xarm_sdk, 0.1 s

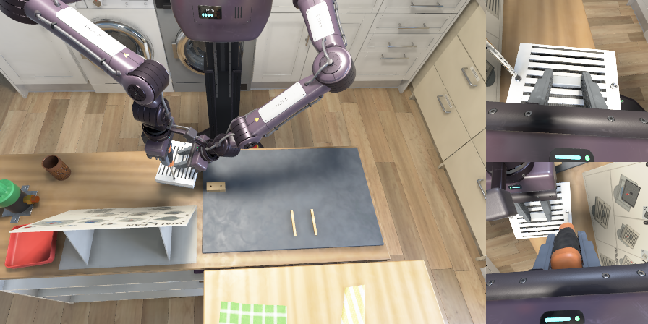R 466 -171 238, 0 0 -100, 98 -20 0, 29. L 400 -156 103, -16 -76 -63, -98 21 0, 39. Base. Camera 916 -11 1000, -48 6 -87, 6 100 4
right.set_servo_cartesian([466.3, -170.7, 237.9, 179.7, 0.1, 78.4])
right.set_gripper_position(222)
left.set_servo_cartesian([400.3, -155.9, 103.3, -180.0, -50.7, -102.2])
left.set_gripper_position(302)
base.move(0.0, 0.0, 0.0)

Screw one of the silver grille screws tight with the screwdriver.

right.set_servo_cartesian([467.4, -171.7, 236.1, 179.9, 0.1, 52.2])
right.set_gripper_position(1)
left.set_servo_cartesian([400.2, -155.3, 99.5, -180.0, -50.3, -102.1])
left.set_gripper_position(229)
base.move(-0.1, 0.0, 0.0)
